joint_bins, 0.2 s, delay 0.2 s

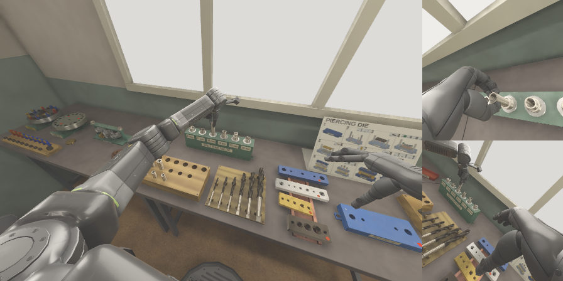R joints 90 85 -78 136 -100 42 -150, 385 -209 314, 24 29 -92, 81 46 36, 96, tips 15 -12 123, 21 106 124, 4 106 125, -13 107 122, -28 104 102. L joints 73 23 -57 58 29 -83 59, 679 256 187, 2 1 -100, -84 -55 -2, 13, tips 15 -32 124, 24 -60 125, 6 -60 125, -11 -43 56, -22 -41 51. Torso joints 373. Base. Head 21 41. Camera 70 29 626, 70 28 -65, 36 -93 0

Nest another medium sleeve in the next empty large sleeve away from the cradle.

128 128 128 128 128 128 128 255 128 128 128 128 128 128 128 128 128 128 128 128 128 128 128 124 127 128 126 126 132 129 0 128 128 128 128 128 128 128 128 128 128 128 128 128 128 128 128 128 128 128 128 128
